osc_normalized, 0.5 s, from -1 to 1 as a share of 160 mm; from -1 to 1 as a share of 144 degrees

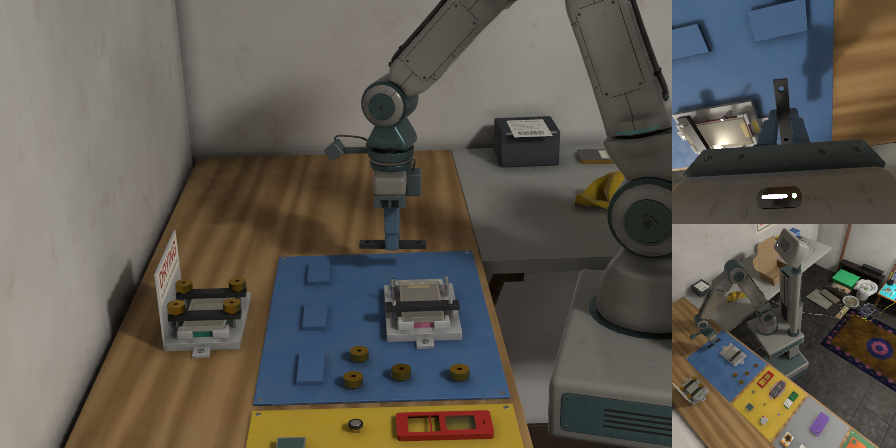R 448 -31 868, 1 0 -100, 22 -98 0, 17. Camera 39 1336 1484, 32 -87 -38, -94 -33 -5

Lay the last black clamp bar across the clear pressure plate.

[-0.348, 0.448, 0.007, -0.001, -0.001, 0.030, 0.84]
